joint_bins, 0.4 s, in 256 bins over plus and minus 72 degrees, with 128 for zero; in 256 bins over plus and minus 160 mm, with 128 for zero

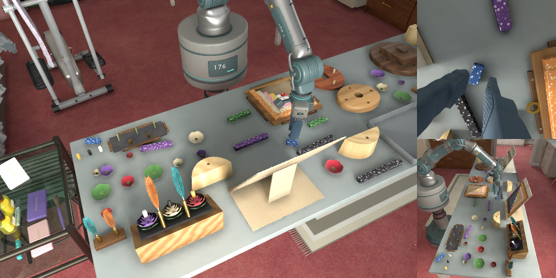R joints -9 54 75 -1 51 -56, 695 78 60, 0 0 -100, -91 41 0, 27. Torso joints 161. Base. Camera 1384 -395 860, -67 15 -73, 27 96 -5

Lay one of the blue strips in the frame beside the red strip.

128 129 126 128 129 129 78 128 128 128 128
